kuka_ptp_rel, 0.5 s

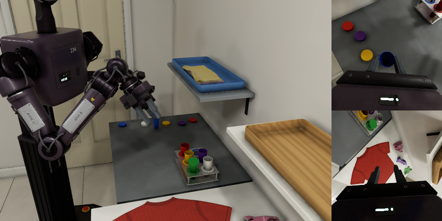R joints 27 3 -26 119 -2 -109 -64, 539 -74 367, 59 2 -81, 81 3 59, 40. L joints -46 17 47 114 -55 -19 34, 304 463 92, 62 -4 -78, -6 -100 0, 41. Torso joints 810. Base. Camera 917 -860 797, -35 84 -42, 92 38 -1

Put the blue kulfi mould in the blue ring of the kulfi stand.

L: PTP_REL {A1 8.37, A2 5.62, A3 -6.42, A4 5.10, A5 -2.16, A6 -10.79, A7 12.05}
L: GRIP(39.2)
